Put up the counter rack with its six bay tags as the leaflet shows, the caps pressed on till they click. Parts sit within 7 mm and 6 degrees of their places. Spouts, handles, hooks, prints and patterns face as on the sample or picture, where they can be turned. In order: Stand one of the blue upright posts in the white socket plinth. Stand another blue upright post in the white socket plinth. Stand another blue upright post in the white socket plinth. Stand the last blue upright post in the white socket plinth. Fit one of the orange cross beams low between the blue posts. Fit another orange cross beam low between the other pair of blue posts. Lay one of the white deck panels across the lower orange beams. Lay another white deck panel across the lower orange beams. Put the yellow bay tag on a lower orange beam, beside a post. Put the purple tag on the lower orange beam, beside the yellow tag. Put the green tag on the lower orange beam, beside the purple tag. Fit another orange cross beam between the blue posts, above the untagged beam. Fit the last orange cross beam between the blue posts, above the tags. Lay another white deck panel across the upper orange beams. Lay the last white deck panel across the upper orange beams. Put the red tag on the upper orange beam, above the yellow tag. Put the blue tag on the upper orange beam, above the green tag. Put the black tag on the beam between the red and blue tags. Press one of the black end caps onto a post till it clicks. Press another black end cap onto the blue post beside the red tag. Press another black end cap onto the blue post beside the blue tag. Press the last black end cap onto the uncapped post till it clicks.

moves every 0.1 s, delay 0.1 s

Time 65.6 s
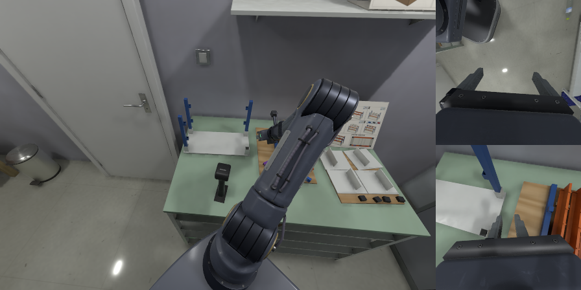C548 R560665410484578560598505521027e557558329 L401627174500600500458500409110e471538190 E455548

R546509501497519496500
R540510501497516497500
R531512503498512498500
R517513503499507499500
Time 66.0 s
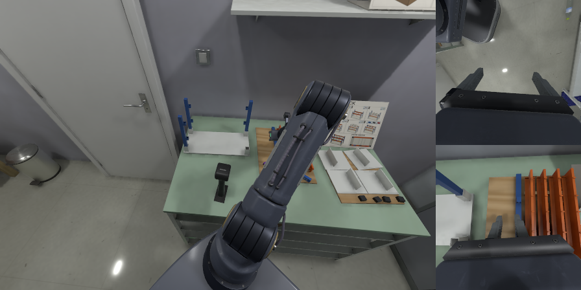C548 R578669411502581558600501496027e556561334 L401627174500600500458500409110e470538190 E455548

R507512502
R502507502500501499500
hold
R499500500500500500500
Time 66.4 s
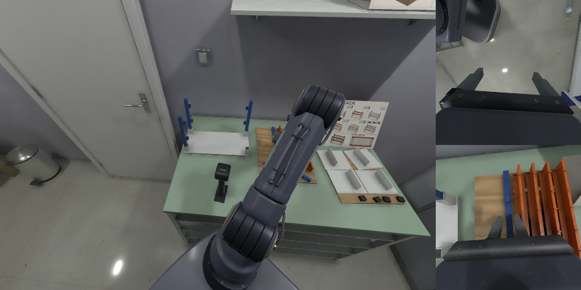C549 R582674412505582557600500491027e558564336 L401627174500600500458500409110e470538190 E455548

hold
hold
hold
R499501503
R499503507
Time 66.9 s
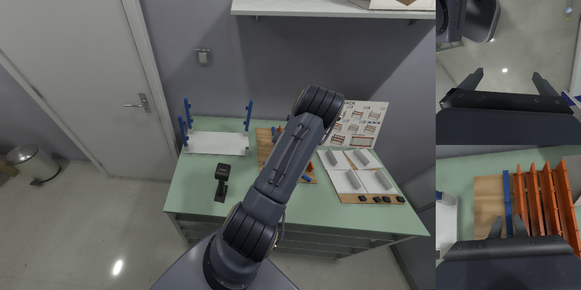C548 R581674413505582557600500491027e558565336 L401627174500600500458500409110e470538191 E455548

R498506512
R499508515
R499510512
R499511506
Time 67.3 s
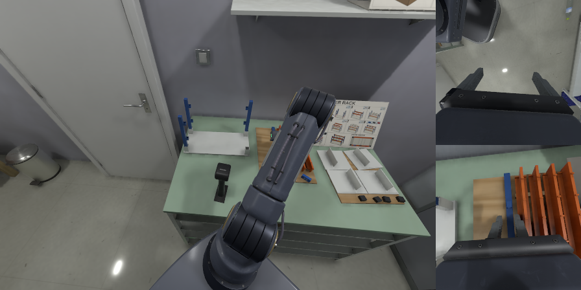C549 R581679418505582557600500492027e557569341 L401627174500600500458500409110e471538190 E455548

R499509501
R499507500
R498508500
R498510500
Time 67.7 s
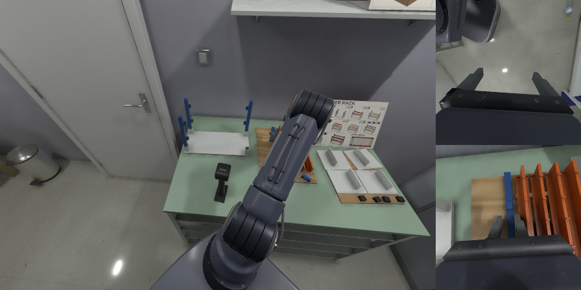C548 R581680419506581558600499491027e559571342 L401628174500600501458500409110e471538191 E455548

R498512500
R499507501
hold
hold
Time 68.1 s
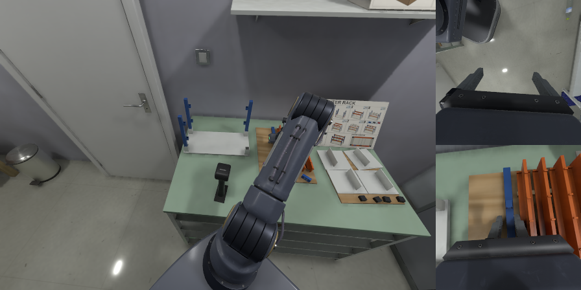C549 R580683419505582557600500491027e560573342 L401627174500600500458500409110e471538190 E455548

hold
R500499500500500500474
hold
R499499499
hold
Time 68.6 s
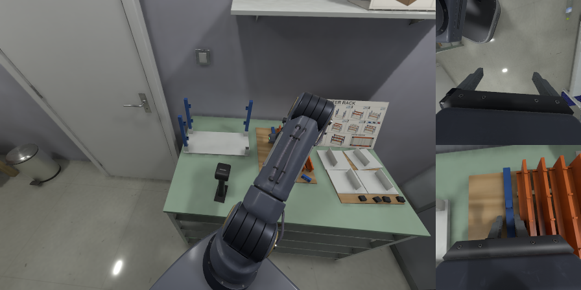C549 R580684419505582557600500491017e560573342 L401627174500600500458500409110e470538190 E455548

hold
hold
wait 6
R500492500
R500484499
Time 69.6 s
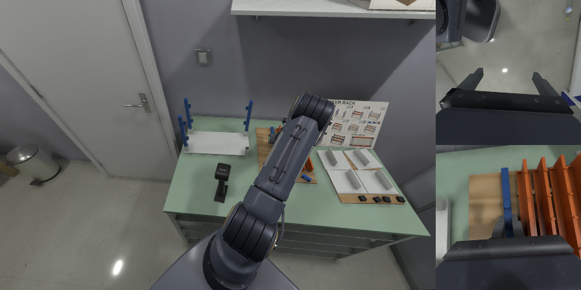C549 R580683419505582557600500491016e559572342 L401627174500600500458500409110e470538190 E455548

R499475499499499499500
R498470498497497497500
R494471497494494494500
R493475495491492492500
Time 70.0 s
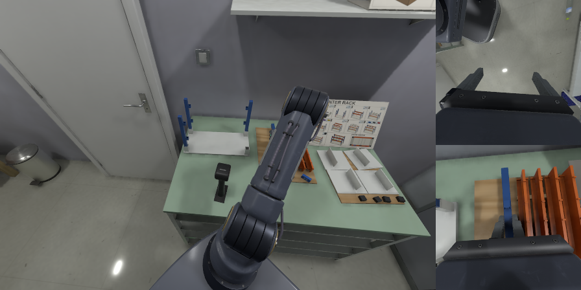C549 R580673418505583555600497495016e549565342 L401627174500600500458500409110e471538190 E455548

R492478494489490490500
R493479494488489489500
R493480494488489490500
R493480494488489490500
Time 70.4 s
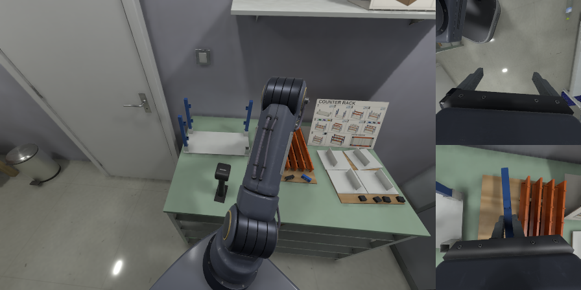C549 R577664416511590542598483511016e535560343 L401627174500600500458500409110e471538190 E455548

R493479494488489489500
R492479494488489489500
R492479495488488489500
R492481494488488490500e485496498
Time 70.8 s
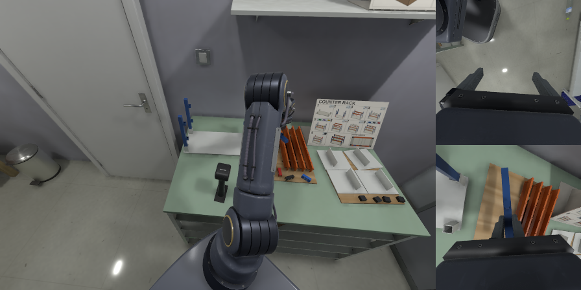C549 R574656414519594528591472531016e525558343 L401627174500600500458500409110e471538190 E455548

R491482494488489490500e486496498
R490483493488489490500
R489485493488489490500
R487487493488488489500
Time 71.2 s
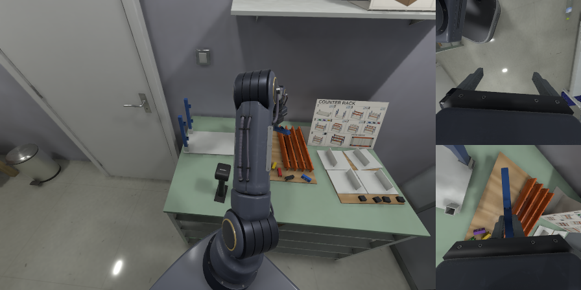C549 R570649412530594515580467551016e519557342 L401627174500600500458500409110e471538190 E455548

R485489492488488489500
R484490492488489489500
R483491491488489490500
R482493491488489490500
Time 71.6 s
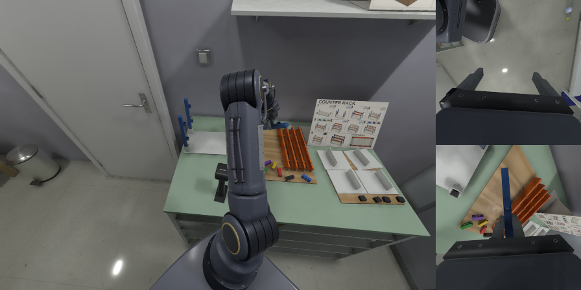C549 R564645408543590505564466569016e510557341 L401627174500600500458500409110e471538190 E455548

R482494491488489490500
R481493491488488489500
R482493492488489489500
R482493492488489490500
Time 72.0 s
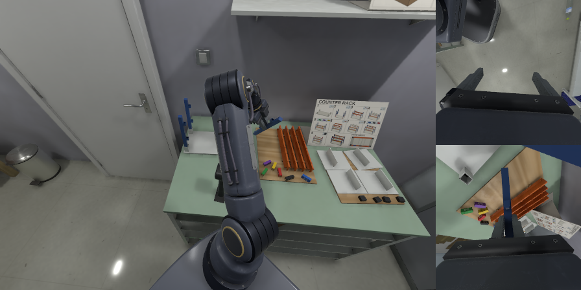C549 R556642405556583498546471584016e501558340 L401627174500600500458500409110e471538190 E455548

R481493492488489490500
R482493492488489490500
R482493492488489489500
R482493492488489489500
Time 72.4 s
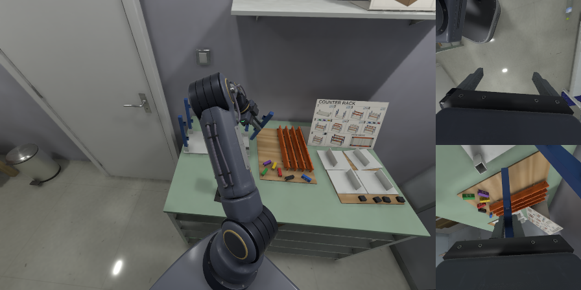C549 R547640402570571494525483595016e492560338 L401627174500600500458500409110e471538190 E455548

R481493492488489490500
R482494493488489491500
R485499495490491492500
R490505496493494494500
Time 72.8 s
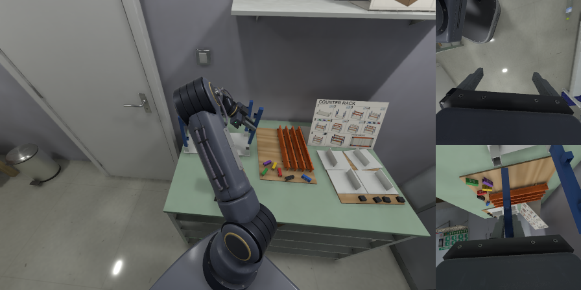C549 R541638399579561495510495599016e485562336 L401628174500600500458500409110e471538190 E455548

R495509497497497497500
R499509498
R501506499
R501502500500500500500
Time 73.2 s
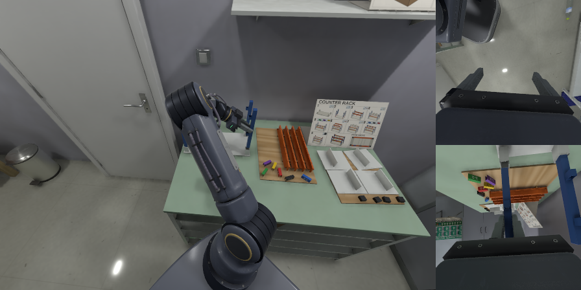C549 R539641398582557495506499600016e482564337 L401628174500600500458500409110e471538190 E455548

hold
hold
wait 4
R501500499
R501504499
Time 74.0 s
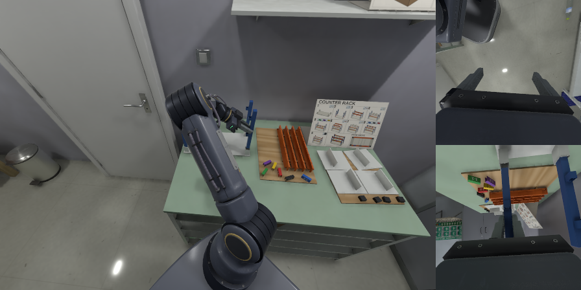C549 R539642399582557495506499600016e482564337 L401628174500600500458500409110e471538190 E455548

R501507499
R500511499
R500513499
R500514499
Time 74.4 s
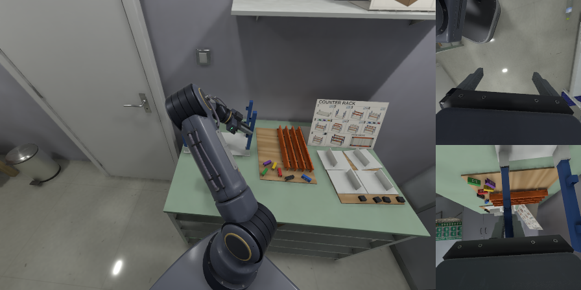C549 R539646399582557495506499600016e481567339 L401628174500600500458500409110e471538190 E455548

R501514499
R501514499
R501513499
R500509499
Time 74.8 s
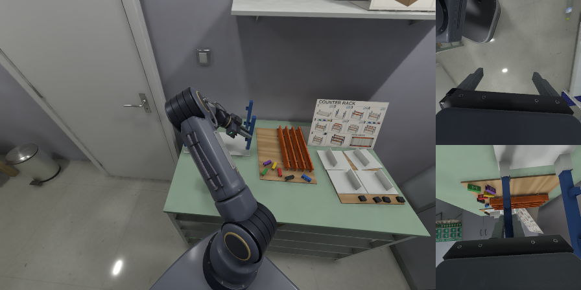C549 R539652399582558495506499600016e480570341 L401628174500600500458500409110e471538190 E455548

R500505499
hold
R501500500
hold
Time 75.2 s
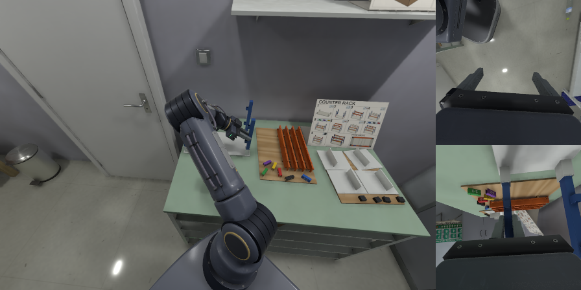C549 R539654399582557495506499600016e479572341 L401628174500600500458500409110e471538190 E455548

hold
hold
R501500499500500500521
hold
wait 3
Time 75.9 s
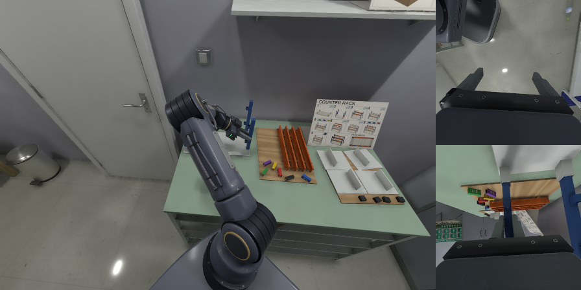C549 R539654399582557495506500600024e480572342 L401628174500600500458500409110e471538190 E455548

hold
hold
hold
R498498500
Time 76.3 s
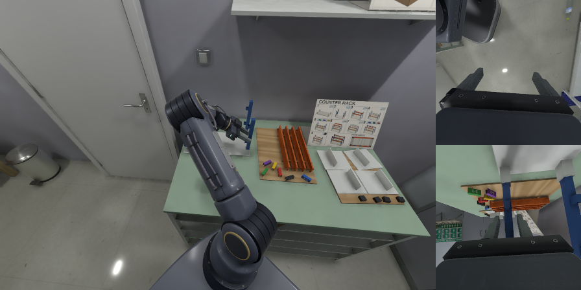C549 R539654399582557495506500600037e480572342 L401628174500600500458500409110e471538190 E455548

R494496500
R488491500
R480485500
R477479500501501501500
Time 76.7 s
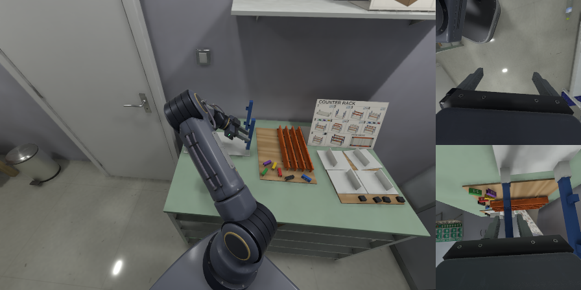C549 R535652399582557495506500600037e478570340 L401628174500600500458500409110e471538190 E455548

R478473500502503502500
R485467500505506504500
R493461499507509506500
R502458498509512507489
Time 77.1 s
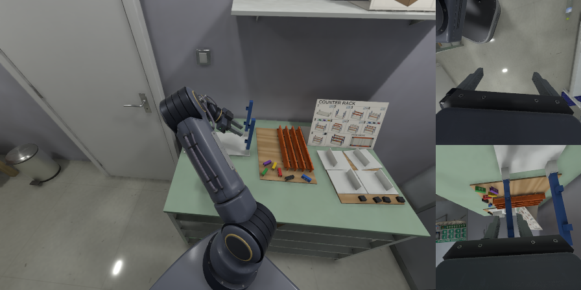C549 R527637399578562493514494599037e481563335 L401628174500600500458500409110e471538190 E455548

R508459498509513508500
R515463499510514509500
R520470499510514509500
R527478500510514508500
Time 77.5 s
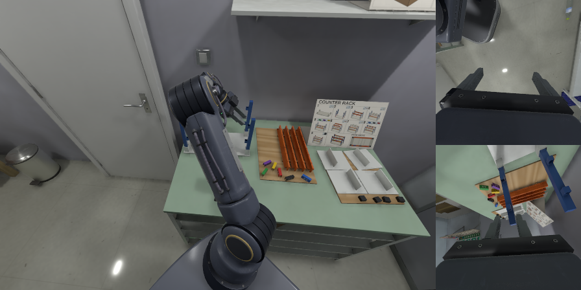C548 R532622399567573488535483592026e490555332 L401628174500600500458500409110e471538190 E455548

R533484500510513508500
R539490500510513508500
R544495500510514509500
R547499500511514509500
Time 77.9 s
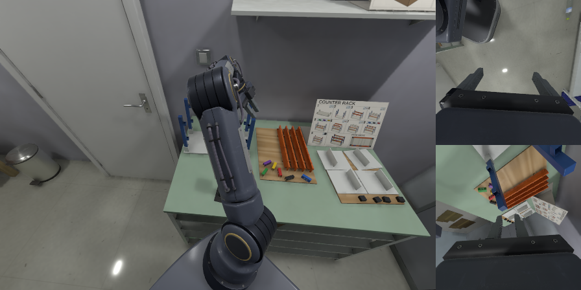C548 R545618399557581487552477582026e501551332 L401628174500600500458500409110e471538190 E455548

R548500500511514509500
R549502501511514509500
R547505501510513508500
R543509501510513508500
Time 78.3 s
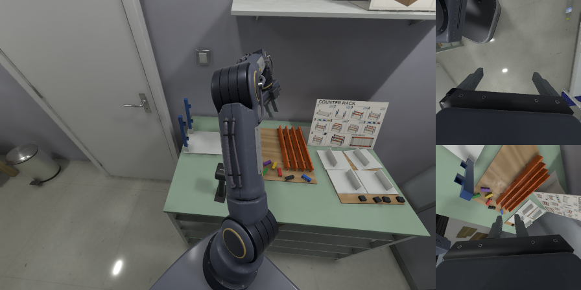C549 R565619400543590490571474565026e513551335 L401627174500600500458500409110e470538190 E455548

R542513501510513509500
R541518502511513509500
R539522502511514509500
R535527501510514508500
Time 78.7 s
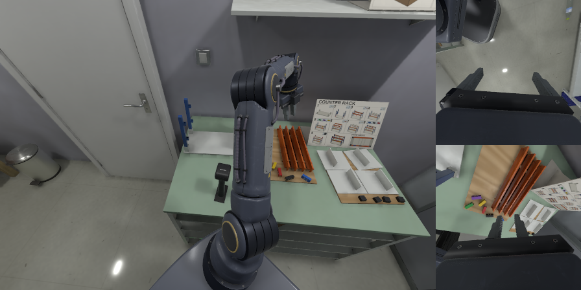C549 R583625401529596496585476546026e524555340 L401627174500600500458500409110e470538190 E455548

R533531502510513508500
R531534502511513508500
R532537502511513509500
R531538502511514509500
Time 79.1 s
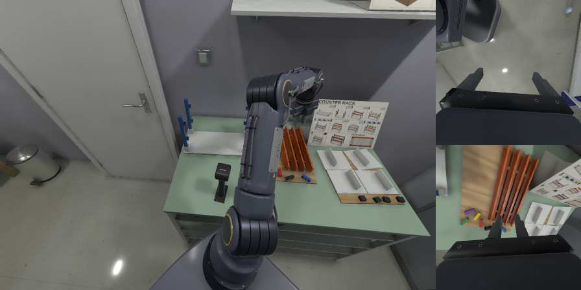C549 R599641402516599507596483522026e535563345 L401627174500600500458500409110e470538190 E455548

R530538502511514509500
R530537502511513508500
R530536502510513508500
R527535502509512507500
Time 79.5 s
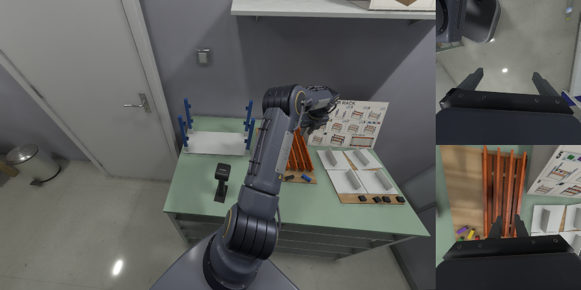C549 R612657403506598520600494500026e548574349 L401627174500600500458500409110e470538190 E455548

R521532502507509506500
R512525502505505503500
R504516502502502501500
R500508501
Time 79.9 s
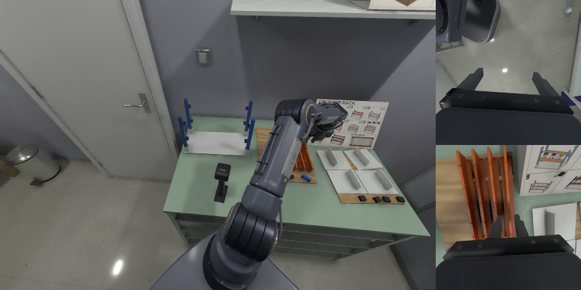C549 R618668404502597526600500491026e555582350 L400627174500600500458500409110e470538190 E455548

R499503500
hold
hold
hold
hold
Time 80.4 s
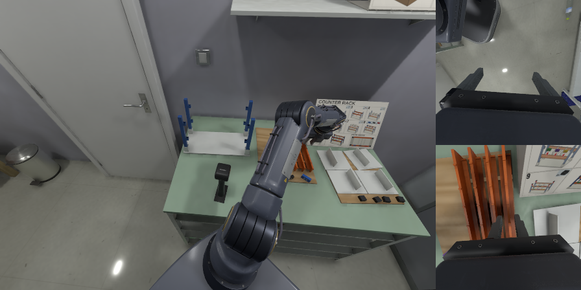C549 R618670404502597526600500491026e556583350 L401627174500600500458500409110e470538190 E455548

R500503500
R500507501
R500512502
R500516504
R500517504
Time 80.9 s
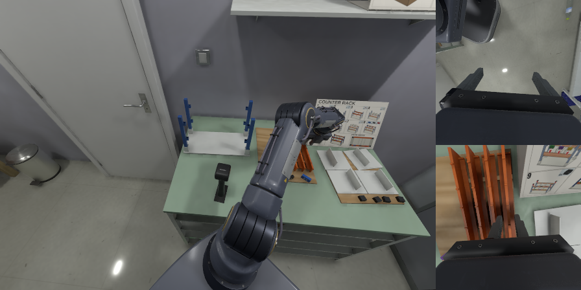C549 R618674405502597526600500491026e557586351 L401627174500600500458500409110e470538190 E455548

R500516504500500500474
R499511503
R499507502
hold
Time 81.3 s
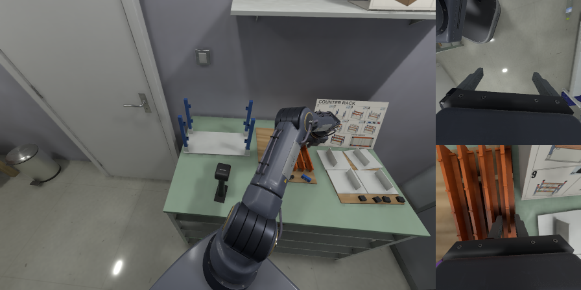C549 R618680407502597526600500491026e558590352 L401627174500600500458500409110e470538190 E455548

hold
hold
hold
hold
R500493499
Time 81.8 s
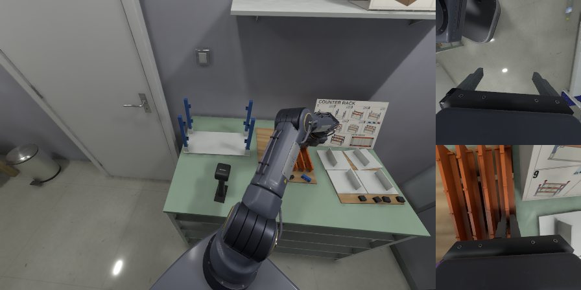C549 R618680407502597526600500491006e558591352 L401627174500600500458500409110e470538190 E455548

R500487499
R499475498
R498466496500498500500
R496458491500495501500
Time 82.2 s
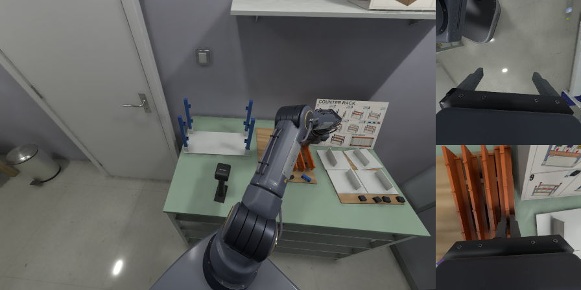C549 R618669406501597526600500493006e557585351 L400627174500600500458500409110e470538190 E455548

R494457484500492501500
R491454477499488502500
R489452473499485502500
R487454473499485502500
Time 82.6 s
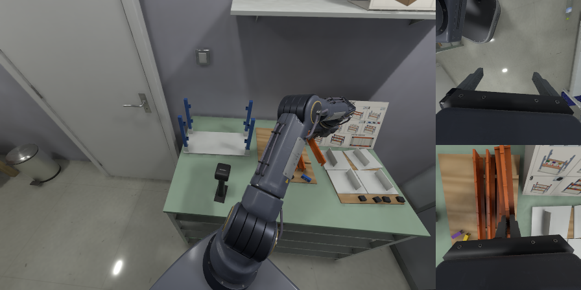C549 R614653398496597525600502508006e554571344 L400627174500600500458500409110e470538190 E455548

R485455474499484502500
R480460479499484502500
R476466485499484502500
R470473492499484502500
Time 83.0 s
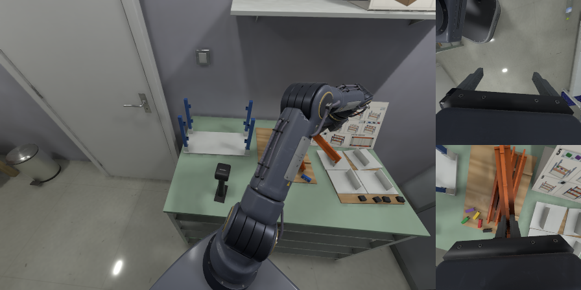C548 R607637389488597522595505531006e550559336 L401627174500600500458500409110e470538191 E455548

R466479497499484502500
R460485504499484501500
R457491510500484501500
R452496515500484501500
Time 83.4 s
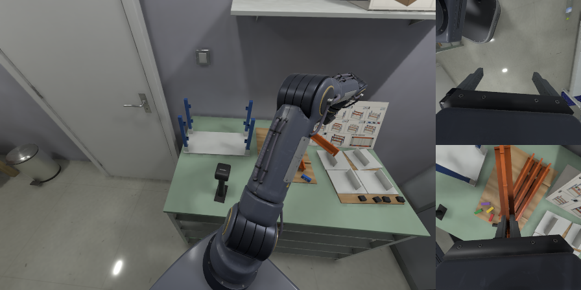C549 R588630391481597517583507555006e544553331 L401627174500600500458500409110e470538190 E455548

R449500518500485501500
R447501521501484501500
R448502521501484501500
R447502521501484501500
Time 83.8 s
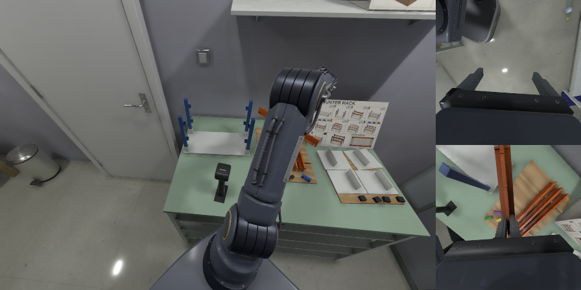C549 R569631399477596513570507571006e539551331 L401627174500600500458500409110e470538190 E455548

R448502521501485500500
R448502521501485500500
R448502521501485500500
R448502521502485500500
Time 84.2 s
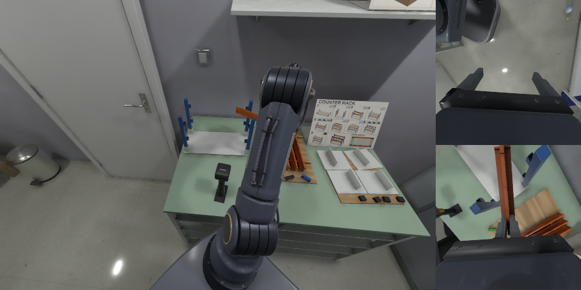C549 R544633409475596508550506586006e534552335 L401627174500600500458500409110e470538190 E455548

R449502520502485500500
R449502520502485500500
R448502521502485499500
R449502521503486499500
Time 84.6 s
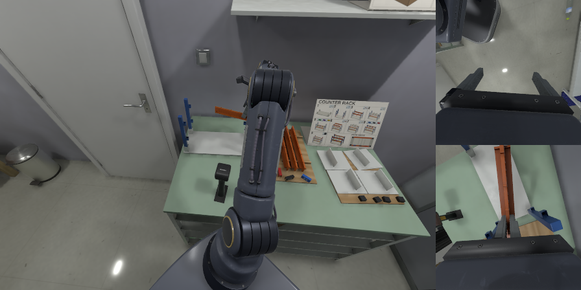C549 R525634417474597505533504594006e527556340 L401627174500600500458500409110e471538190 E455548

R448502521503485500500
R450502520503485500500
R455501518502487500500
R465500514502490500500
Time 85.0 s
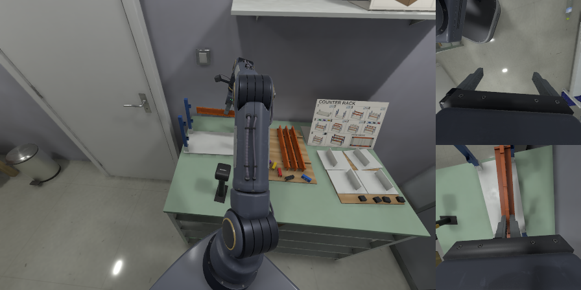C549 R504636426474597503512501599006e519563348 L401627174500600500458500409110e471538190 E455548

R478500508501494500500
R491499503501497500500
hold
hold
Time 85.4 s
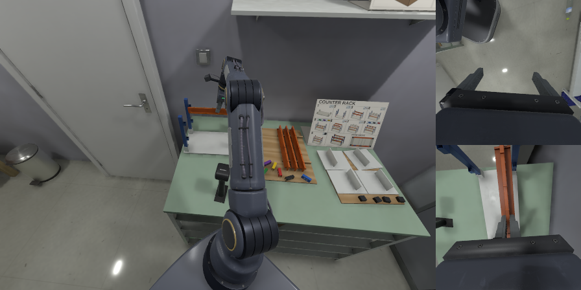C549 R498636428474597502506499600006e516567350 L401627174500600500458500409110e471538190 E455548

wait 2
R500498499
R500499499
R500502499
R501508499
R501516501
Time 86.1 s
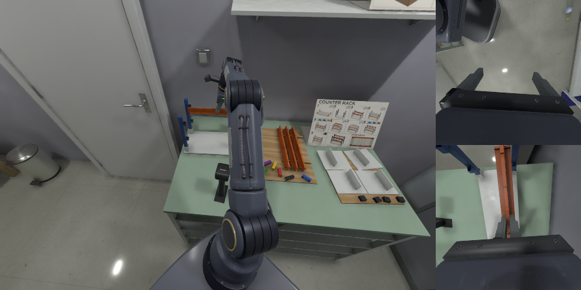C549 R498638429474597502506499600006e516567350 L401627174500600500458500409110e471538190 E455548

R501522503
R501522507
R501517512
R501514514
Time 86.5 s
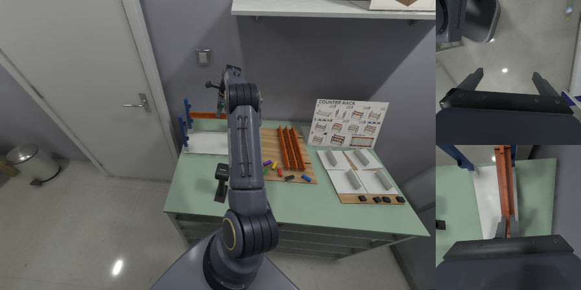C549 R499647432474597502506500600006e516573354 L401627174500600500458500409110e471538190 E455548

R501511513
R501510508
R500510503
R501510500
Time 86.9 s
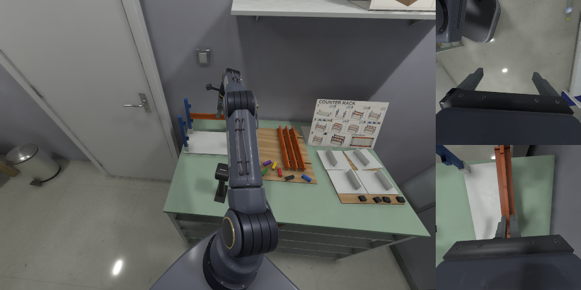C549 R499652436474597502506499600006e515580358 L401627174500600500458500409110e471538190 E455548

R500510498
R500508498
R500505499
hold
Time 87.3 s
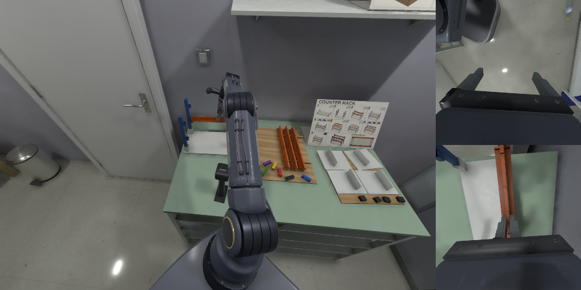C549 R499656436474597502506499600006e515581359 L401627174500600500458500409110e471538190 E455548

R500500499500500500500
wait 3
R501500499500500500521
hold
hold
R500500499
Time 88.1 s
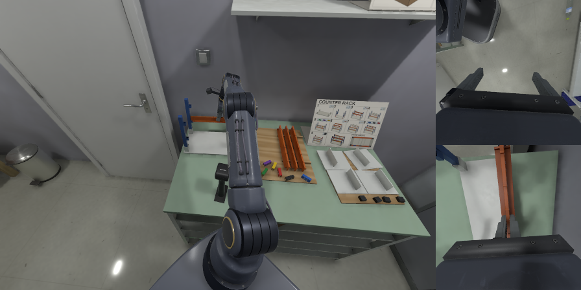C549 R499657436474597502506500600015e515581359 L401628174500600500458500409110e471538190 E455548

hold
hold
R500495499
R501488499
